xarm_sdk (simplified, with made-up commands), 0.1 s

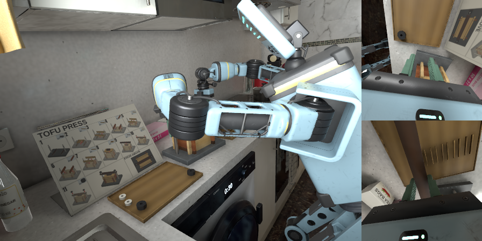R 585 -241 132, 0 0 -100, -97 24 0, 29. L 519 216 153, -1 -1 -100, 96 -28 0, 34. Base. Camera 70 908 459, 49 -82 -29, -87 -48 -11
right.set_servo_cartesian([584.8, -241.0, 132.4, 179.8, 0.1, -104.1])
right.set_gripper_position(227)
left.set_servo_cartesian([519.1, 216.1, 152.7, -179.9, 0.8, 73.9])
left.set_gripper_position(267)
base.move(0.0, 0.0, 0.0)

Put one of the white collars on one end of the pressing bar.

right.set_servo_cartesian([574.5, -183.5, 152.6, 179.9, 0.1, -105.1])
right.set_gripper_position(8)
left.set_servo_cartesian([518.2, 274.8, 137.9, -179.7, 0.3, 75.0])
base.move(-0.1, 0.0, 0.0)
